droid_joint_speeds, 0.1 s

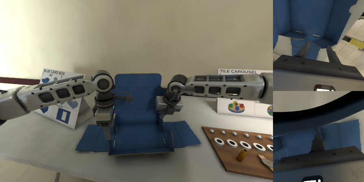R joints 107 35 -110 95 -90 64 -122, 537 -133 83, 32 11 -94, 5 -99 -10, 0. L joints 92 32 -83 101 94 -98 -18, 431 106 98, 0 0 -100, -100 -5 0, 59. Torso joints 243. Base. Camera 131 -1 409, 91 -1 -42, -1 -100 0

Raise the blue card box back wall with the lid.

[0.00, 0.00, 0.00, 0.00, 0.00, 0.00, 0.00, 1.00, -0.04, -0.14, -0.02, -0.44, -0.09, 0.02, -0.31, 0.47, -0.001, 0.000, 0.000, 0.00]
